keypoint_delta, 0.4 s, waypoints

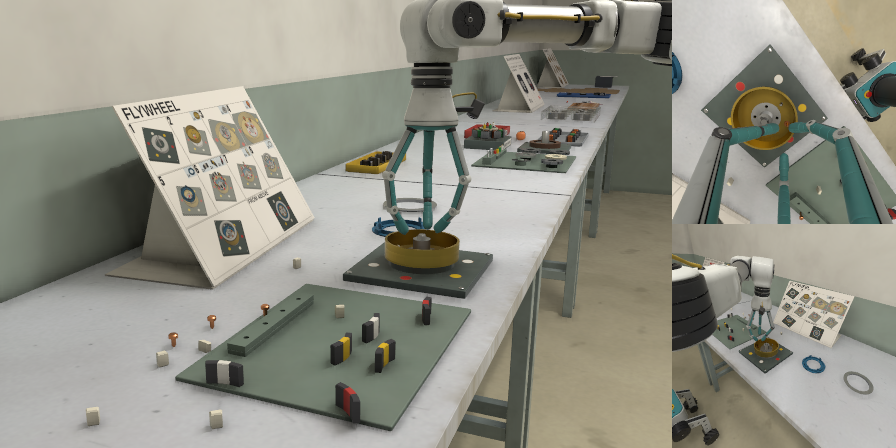R 139 276 1012, 0 100 -5, -8 -5 -100, 36, tips 0 -15 200, 14 7 199, -36 21 199. Base. Camera 356, 0 26 96, 100 0 0

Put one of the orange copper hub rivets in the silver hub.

R497500491476499504537499507t500500500i500500500m500500500 B500500500
